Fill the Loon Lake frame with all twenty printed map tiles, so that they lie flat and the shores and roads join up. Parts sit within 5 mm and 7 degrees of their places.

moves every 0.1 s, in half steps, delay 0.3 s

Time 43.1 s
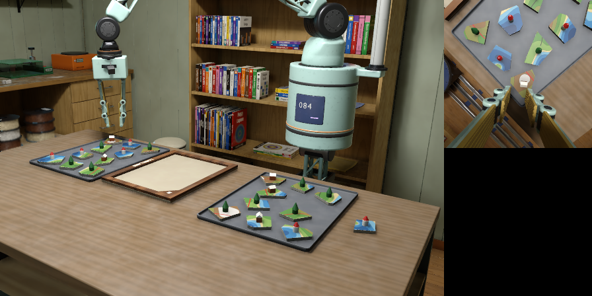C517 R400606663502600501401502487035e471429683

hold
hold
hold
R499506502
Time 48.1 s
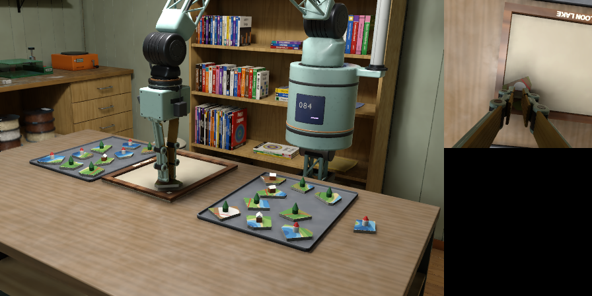C517 R464612545500600500556500583017e515440606

R500502500
R501506498
R501510498
R501514498
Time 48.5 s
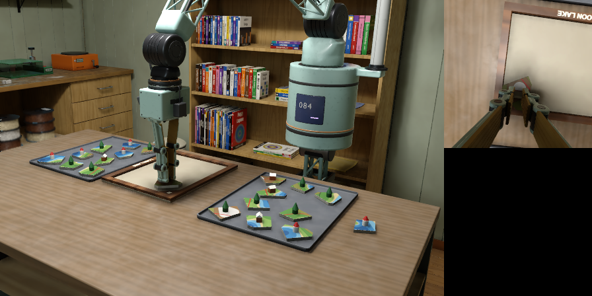C517 R464613545500600500556500583017e514440606

R500514500
R500512500
hold
hold
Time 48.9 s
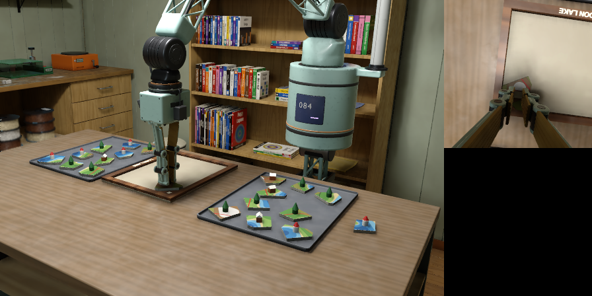C517 R464615545500600500556500583017e514442605

R500502500500500500515
hold
hold
hold
hold
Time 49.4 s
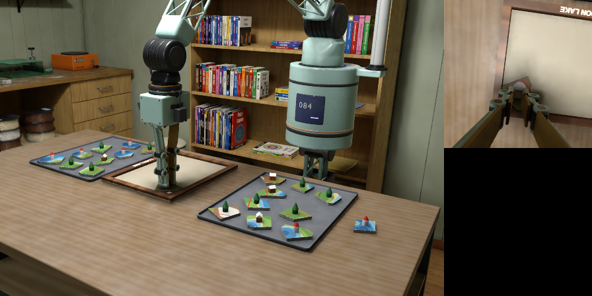C517 R464616545500600500556500583017e514443605

hold
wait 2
R500488500
R500474500
R500460500
